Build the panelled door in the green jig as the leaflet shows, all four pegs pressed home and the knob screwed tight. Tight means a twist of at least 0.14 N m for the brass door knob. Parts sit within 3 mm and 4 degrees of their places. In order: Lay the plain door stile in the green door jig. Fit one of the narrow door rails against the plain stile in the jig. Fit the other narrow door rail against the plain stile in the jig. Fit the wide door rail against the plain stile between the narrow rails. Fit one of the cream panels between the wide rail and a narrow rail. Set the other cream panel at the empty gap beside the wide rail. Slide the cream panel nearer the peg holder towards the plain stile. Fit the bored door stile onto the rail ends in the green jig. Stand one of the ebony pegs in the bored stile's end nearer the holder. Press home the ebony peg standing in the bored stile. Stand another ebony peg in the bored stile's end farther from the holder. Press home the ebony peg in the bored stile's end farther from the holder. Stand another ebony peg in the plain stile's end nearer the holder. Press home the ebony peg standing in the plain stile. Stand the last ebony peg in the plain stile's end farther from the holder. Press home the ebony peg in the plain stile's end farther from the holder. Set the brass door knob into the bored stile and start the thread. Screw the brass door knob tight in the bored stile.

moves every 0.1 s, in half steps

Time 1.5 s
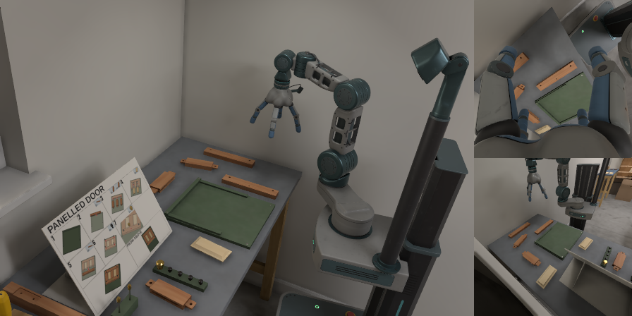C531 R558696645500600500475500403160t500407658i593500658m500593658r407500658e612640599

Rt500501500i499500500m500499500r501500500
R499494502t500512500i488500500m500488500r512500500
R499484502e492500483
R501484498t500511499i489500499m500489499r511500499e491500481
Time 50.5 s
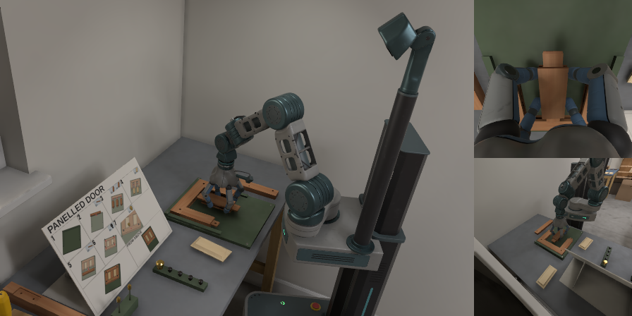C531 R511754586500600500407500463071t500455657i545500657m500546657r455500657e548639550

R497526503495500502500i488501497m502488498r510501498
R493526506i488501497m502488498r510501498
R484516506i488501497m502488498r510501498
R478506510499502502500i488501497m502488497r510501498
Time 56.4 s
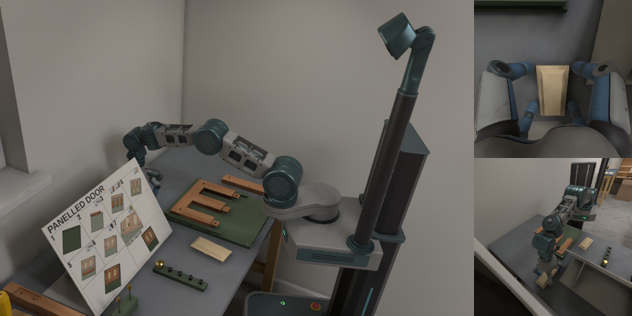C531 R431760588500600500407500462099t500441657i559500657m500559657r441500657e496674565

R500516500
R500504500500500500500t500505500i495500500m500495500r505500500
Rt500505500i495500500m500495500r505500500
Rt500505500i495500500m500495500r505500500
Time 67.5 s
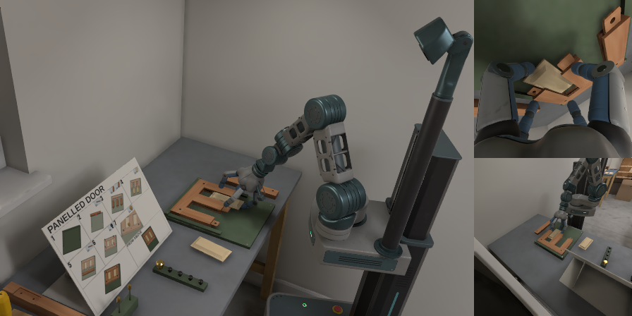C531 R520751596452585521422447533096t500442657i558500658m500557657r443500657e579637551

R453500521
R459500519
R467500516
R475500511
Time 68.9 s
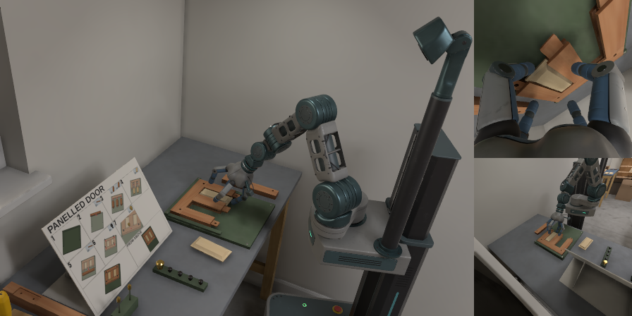C531 R512749599451585521422447533096t500442658i558500658m500557657r443500657e574638553

R510444458499490497500m500502500r498500500
R505452426500480496500
R503472396498470495500
R503484383498466495500
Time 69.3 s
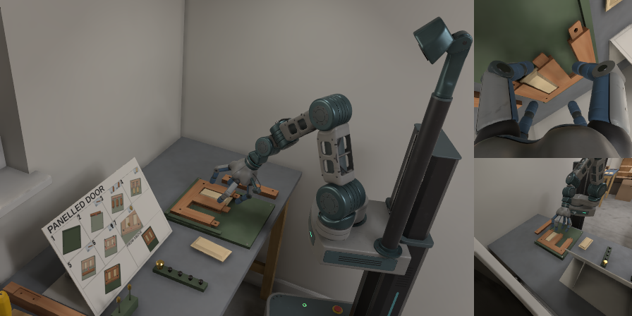C531 R513740584451586514417449522100t500440658i559500658m500559657r441500657e582633541

R503488383498466495500
R502492384500466496500
R502496384500466496500
R502498389500468496500
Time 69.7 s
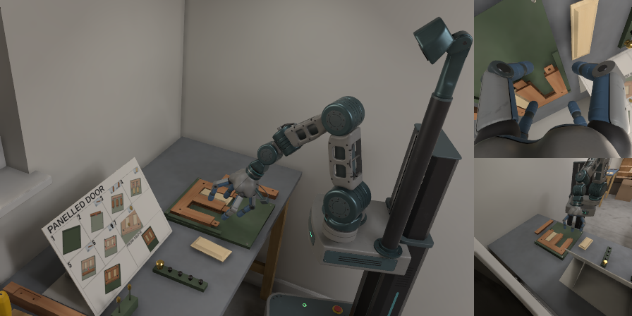C531 R514738558452588501412452500100t500440658i559500658m500559657r441500657e589630531

R501500395498470495500
R501502402497472497500
R500502412498474499500
R501500435500480500500
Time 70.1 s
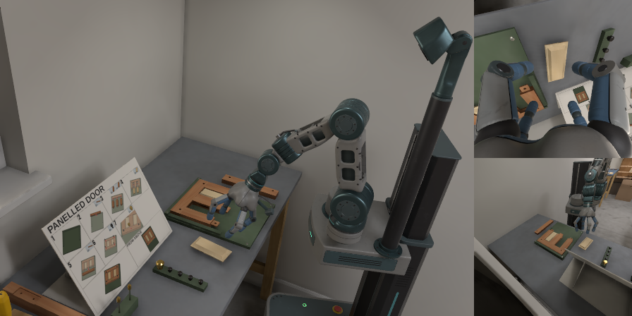C531 R514738537455589491413454482100t500440658i559500658m500559657r441500657e592630526

R501500459498488499500
R501500483
R500500496500498500500
hold
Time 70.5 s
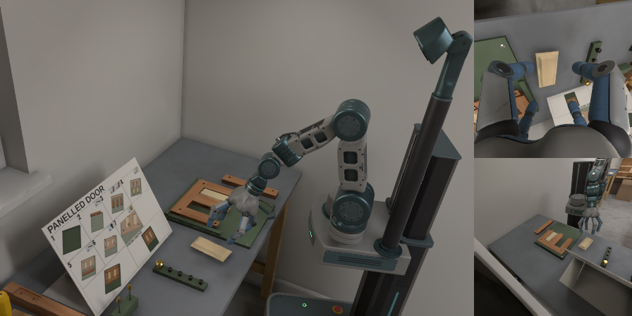C531 R514738531456589488414454477100t500440658i559500658m500559657r441500657e592630525

hold
hold
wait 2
R496510500501500492500t500501499
R490522498504500482500
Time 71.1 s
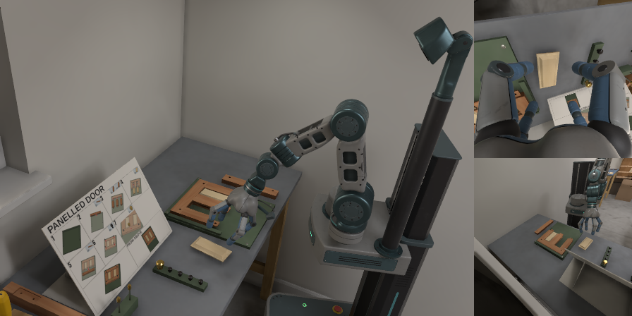C531 R514740531460591489412458476099t500441658i559500658m500559657r441500657e591630525

R482538496507500470500e440522501
R476552496511500461500e415536499
R475560493513500456500e397540495
R477562492512500459500e395544494
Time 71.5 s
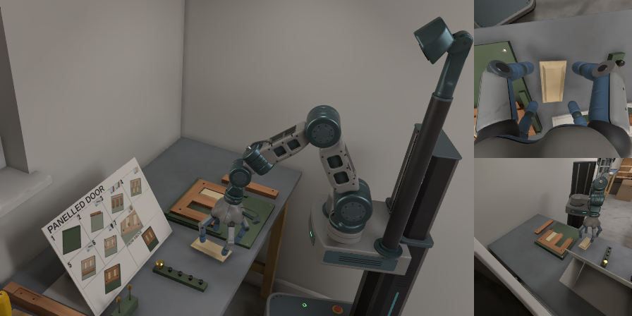C531 R510751530488599497404487474099t500441657i559500658m500559657r441500657e573637525

R482558496509500471500
R490548498506500483500
R496534498502500490500
R497526501t500505500i495500500m500495500r505500500
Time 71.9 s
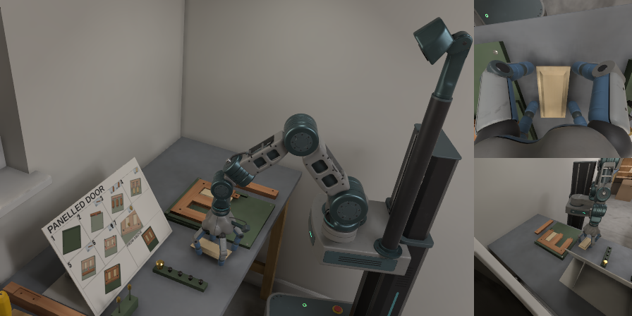C531 R508761530501600500403501474099t500441657i559500658m500559657r441500657e559644525

R500514500
R500504500t500505500i495500500m500495500r505500500
Rt500505500i495500500m500495500r505500500
Rt500505500i495500500m500495500r505500500
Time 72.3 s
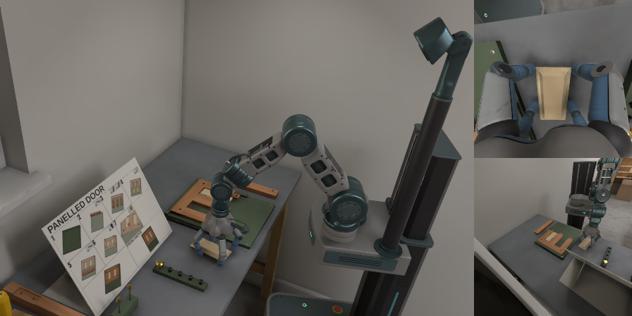C531 R508762530500600500403500474088t500447657i556500658m500555657r445500657e558645525

Rt500500501i499500500m500495500r505500500
Rt500502500i496500500m500496500r504500500
Rt500505499i491500499m500492499r509500499
Rt500509498i485500498m500487498r513500498
hold
Rt500507499
R502502501i487500498
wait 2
R502492501
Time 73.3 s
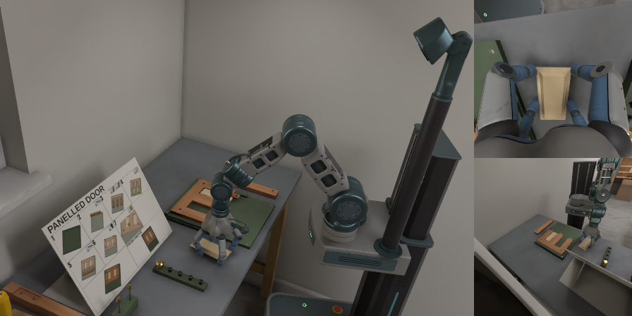C531 R508762530500600500403500474084t500449657i554500657m500553657r447500657e558645525

R503478503
R508456512
R515442524500498504500
R529438548499494506500
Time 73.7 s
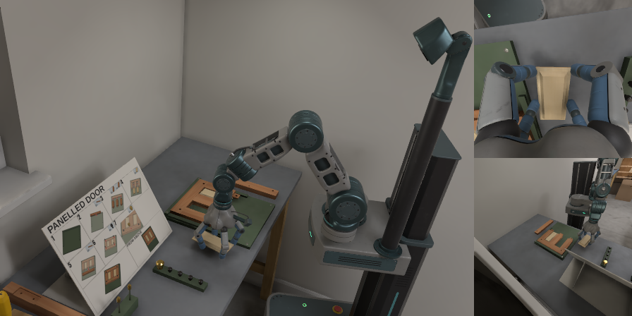C531 R509754532499600500404499473084t500449657i554500657m500553657r447500657e564640526

R543444570499492506500
R550460584500492504500
R551478587499492502500
R550500584501492498500
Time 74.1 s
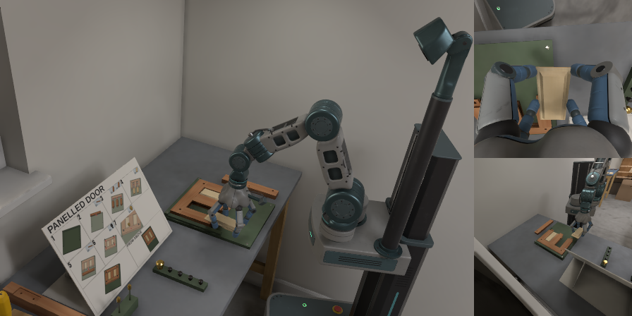C531 R519745549495600499406495468084t500449657i554500657m500553657r447500657e575634531

R545518580501492494500
R538530566501494492500
R530534551501496492500e486514527
R517532530
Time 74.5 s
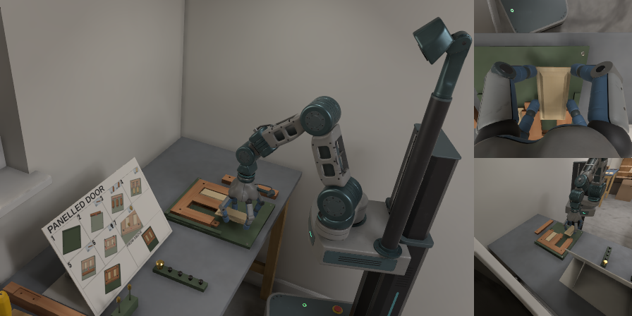C531 R528750563499600499407499463084t500449657i554500657m500553657r447500657e573635538

R508524512
R503514503
R502504501
hold
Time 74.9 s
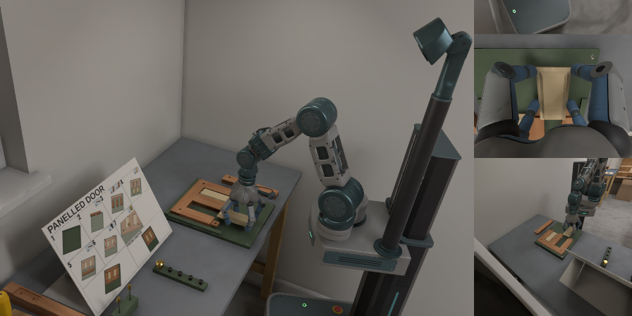C531 R529754565500600499407500463084t500449657i554500657m500553657r447500657e572636539

hold
hold
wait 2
R497510501502498501500
R495518502
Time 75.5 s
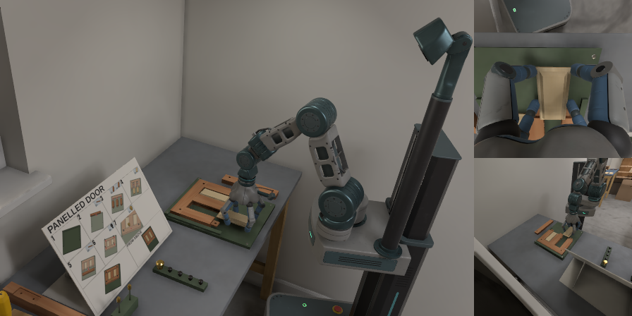C531 R529755565500600500407500462084t500449657i554500657m500553657r447500657e571637539

R495524502500498500500
R491522505
R487514505
R486506507t500505500i491500499m501491499r509500499
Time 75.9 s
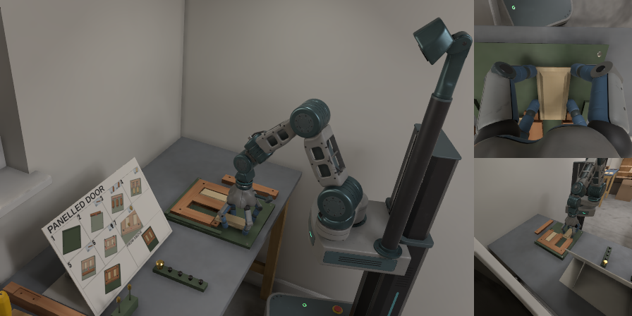C531 R527759566500600500408500462084t500449657i554500657m500552657r448500657e567639541

R489502504t500502500i497500500m500497500r503500500
R495502502t500499500i501500500m500501500r499500500
Rt500497500i503500500m500503500r497500500
Rt500496500i504500500m500504500r496500500
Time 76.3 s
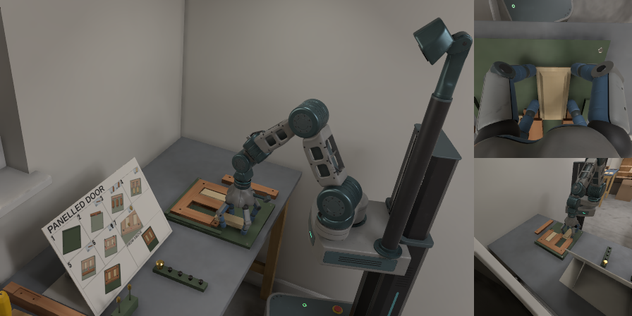C531 R526759566500600500408500462089t500447657i556500657m500555657r445500657e566639542

hold
Ri503500500r497500500
Rt500498500i503500500
Ri503500500r499500500
hold
Ri502500500m500501500r501500500
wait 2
R503490499m500501500
